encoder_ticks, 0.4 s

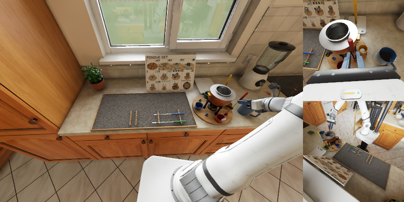R joints 53 23 113 66 50 -120, 500 -322 192, 69 25 -68, 34 -94 0, 17. Torso joints 558. Base. Camera 1 160 687, 66 9 -75, 13 -99 0
2648,2305,3336,2794,2619,688,17,558,0,0,2048

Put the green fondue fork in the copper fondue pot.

2636,2232,3401,2697,2585,895,17,558,0,0,2048
